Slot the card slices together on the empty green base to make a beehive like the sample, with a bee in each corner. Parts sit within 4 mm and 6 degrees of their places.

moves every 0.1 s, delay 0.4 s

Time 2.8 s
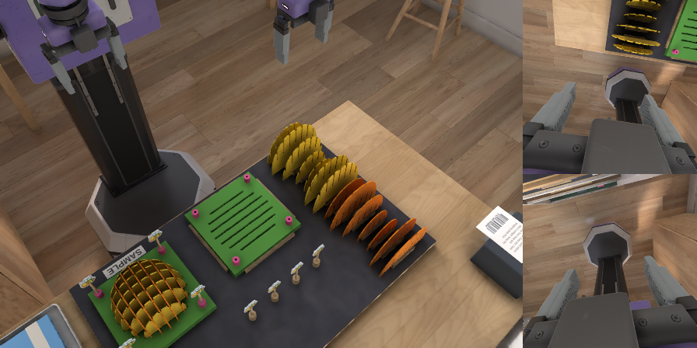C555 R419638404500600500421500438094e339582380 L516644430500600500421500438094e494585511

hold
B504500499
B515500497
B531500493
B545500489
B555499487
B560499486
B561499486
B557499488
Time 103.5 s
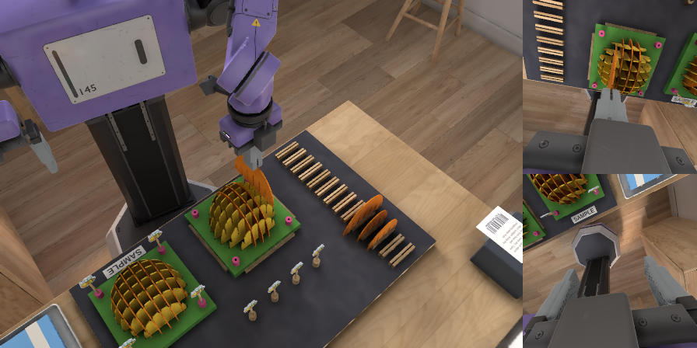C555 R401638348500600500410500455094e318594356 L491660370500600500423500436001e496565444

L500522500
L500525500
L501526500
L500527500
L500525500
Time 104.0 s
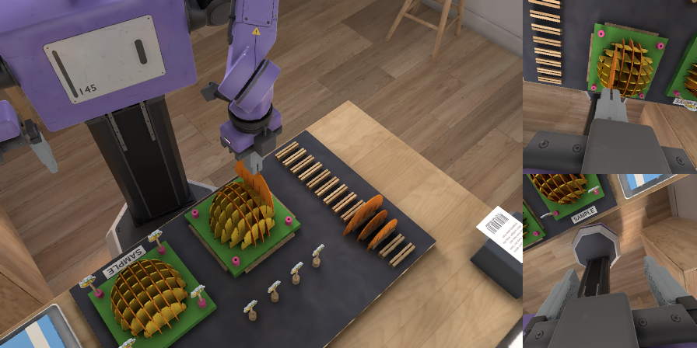C555 R401638348500600500410500455094e318594356 L491664370500600500423500436001e496565441

L500520500e504506488
L500513500
L500507500
hold
hold
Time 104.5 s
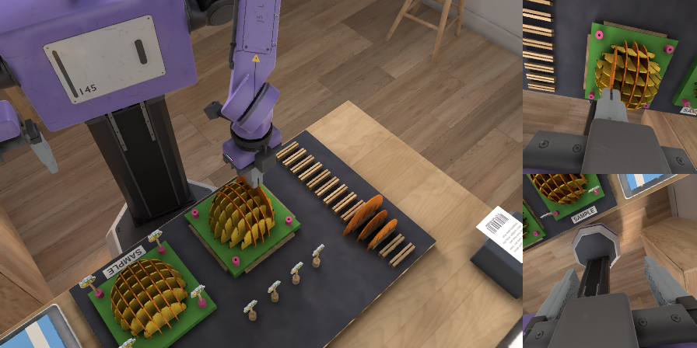C555 R401638348500600500410500455094e318594356 L491676370500600500423500436001e497568434

hold
L500499500500500500510
L500499500500500500507
hold
hold
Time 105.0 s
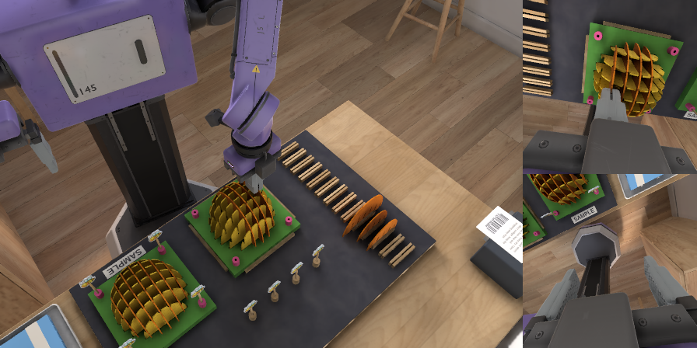C555 R401638348500600500410500455094e318594356 L491679370500600500423500436001e498569433

L500499500
L500493500
L501486499500501500500
L505476496500507500500
L509471493500513500500
L516473492500518500500
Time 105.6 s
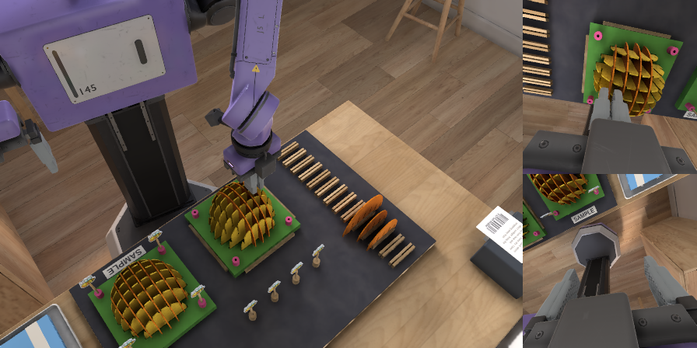C555 R401638348500600500410500455094e318594356 L491679370500600500423500436007e498568433

L521481493500521500505
L525489494500522500500
L527495496501522500500
L528498497501522500500e526514505
L529500498500522500500
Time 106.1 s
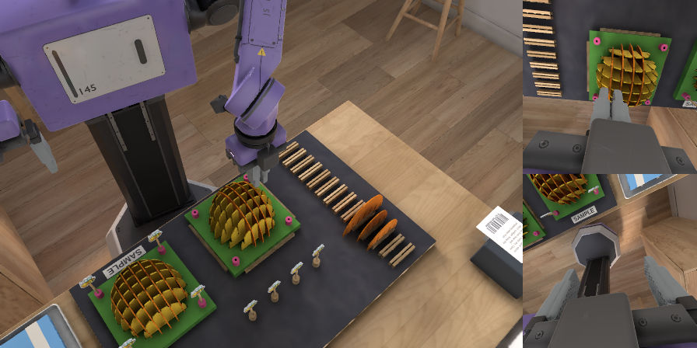C555 R401638348500600500410500455094e318594356 L495668368500600500414500448007e502568438

L530500499500523500500
L531501500500523500500
L531502500500522499500
L531503500500522499500
L531504500500522500500
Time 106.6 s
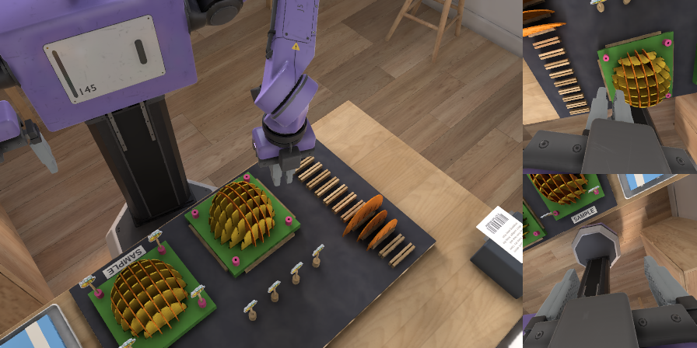C555 R401638348500600500410500455094e318594356 L507666366500600500402500480012e513574441

L531505500500522500500
L532506500500522500500e520520506
L532507500499522500500
L532508500499522500500
L532510501500522500500
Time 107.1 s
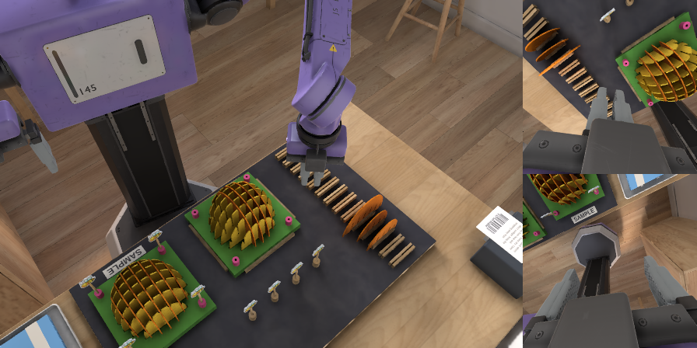C555 R401638348500600500410500455094e318594356 L521667366500600500401500515012e522581444

L531511501500522499500
L531512500500522499500
L530513499500522499500
L529515499500522500500
L524516498500519500500
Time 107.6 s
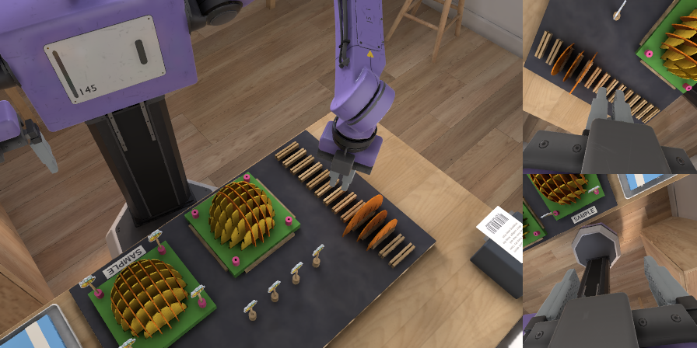C555 R401638348500600500410500455094e318594356 L535671366499600500412499547012e529590445

L518516497500515500500
L510515497499510499500
L504513498
L501509499e503506500
L500505500500500500500e502504500
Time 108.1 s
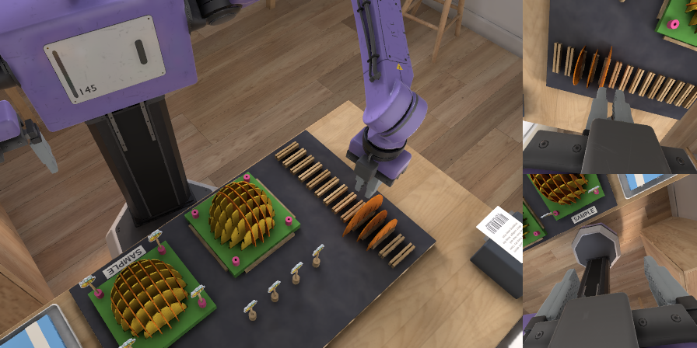C555 R401638348500600500410500455094e318594356 L547677366499600500431499572012e534598444

Le502503500
hold
hold
L500504501
L499509501
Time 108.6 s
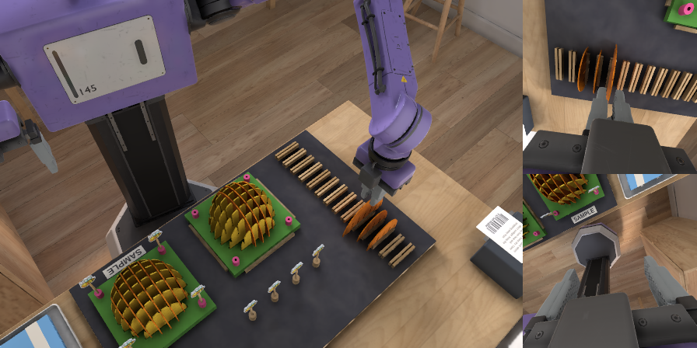C555 R401638348500600500410500455094e318594356 L549682365500600500436500577012e535600443

L500512501
L500511501
L500508500
L499505500
hold
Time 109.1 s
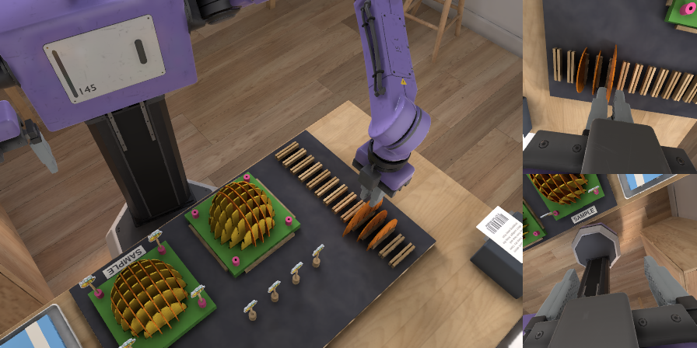C555 R401638348500600500410500455094e318594356 L549684365500600500436500577012e535601443

hold
hold
L500500500500500500488
hold
hold
hold
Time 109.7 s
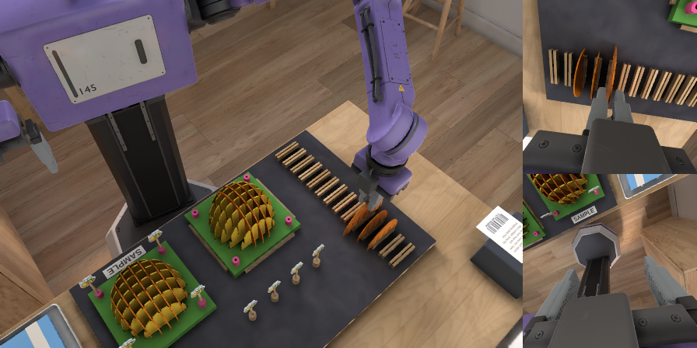C555 R401638348500600500410500455094e318594356 L549686365500600500436500577012e535601443

L500496500
L500489500
L500476501
L499462502500498500500
L495453503500494500500
L488453505500487500500e491480512
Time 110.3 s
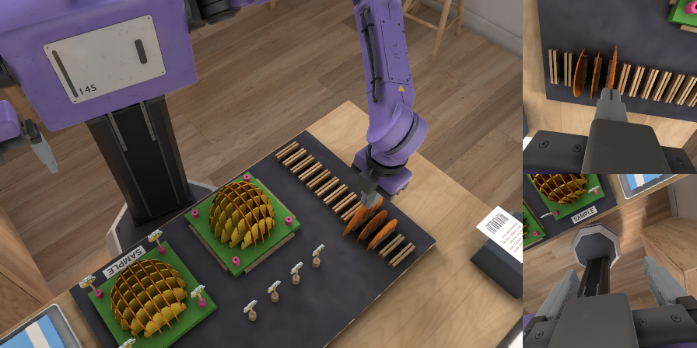C555 R401638348500600500410500455094e318594356 L549686365500600500436500577001e535601443

L480459505501482500500e489480511
L474466503501479500500
L469472500501478500500
L466477497500478500500
L463480496500478501500
